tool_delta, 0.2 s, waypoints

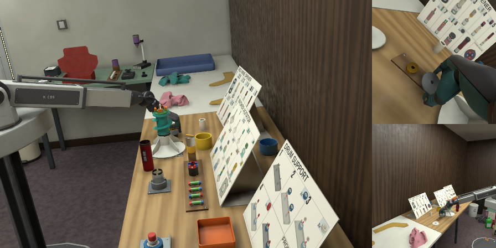R -146 767 1840, 1 100 1, 98 -1 18, 35, tips 15 10 122, 15 83 123, 7 36 87, -8 31 78, -18 32 70. Base. Camera 1555, -4 37 93, 99 10 0

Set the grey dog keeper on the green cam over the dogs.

R500500500500500500496t500502500i500493500m500500500r500500499l500500501
